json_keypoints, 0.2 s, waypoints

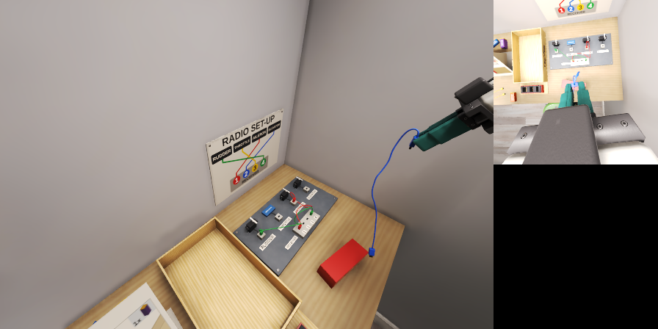R 482 -355 463, 49 9 -87, 12 -99 -3, 12. Base. Head -45 38. Camera 503 135 657, 56 -55 -61, -70 -71 0
{"arm": {"points": [423.3, -365.6, 567.5, 479.8, -339.4, 463.7, 483.8, -371.0, 462.8]}, "base": [0.0, 0.0, 0.000], "head": [-0.778, 0.662]}

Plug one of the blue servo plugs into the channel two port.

{"arm": {"points": [413.6, -467.2, 565.7, 470.9, -448.9, 461.3, 472.9, -468.8, 460.9]}, "base": [0.0, -0.1, 0.000], "head": [-0.776, 0.662]}
